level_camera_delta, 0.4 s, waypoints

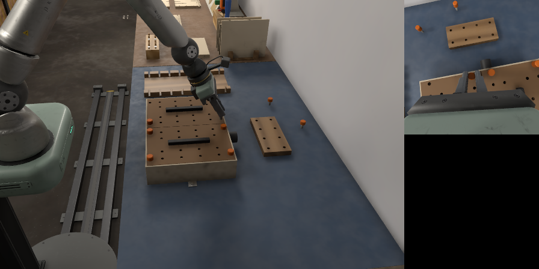R 65 598 913, 48 88 0, 1 0 -100, 16. Base. Camera 1458, 1 60 80, 100 -1 0

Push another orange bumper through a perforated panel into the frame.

R500510500500500500484
